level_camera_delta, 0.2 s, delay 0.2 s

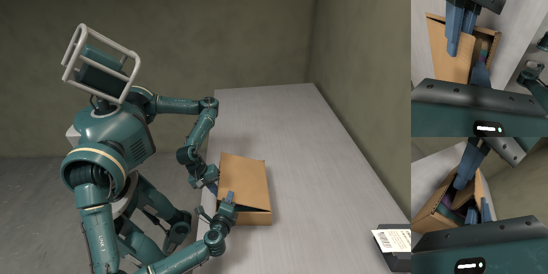R 12 713 653, 29 8 95, 31 -95 -1, 8. L -35 725 684, 43 90 -5, -90 43 10, 0. Base. Camera 828, -6 56 83, 99 11 0

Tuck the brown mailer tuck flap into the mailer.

R493514501500499489496 L496511503500500499501 B500500500
